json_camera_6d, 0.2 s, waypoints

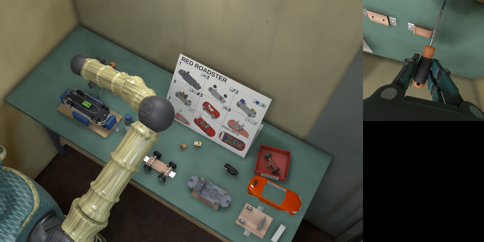R -322 -221 1808, 30 -1 96, -84 -48 26, 30. Camera 2355, 1 -50 -87
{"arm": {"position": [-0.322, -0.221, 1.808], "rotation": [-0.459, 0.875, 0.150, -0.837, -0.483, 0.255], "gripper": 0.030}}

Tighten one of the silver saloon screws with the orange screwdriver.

{"arm": {"position": [-0.327, -0.218, 1.797], "rotation": [-0.476, 0.875, 0.090, -0.837, -0.482, 0.257], "gripper": 0.027}}
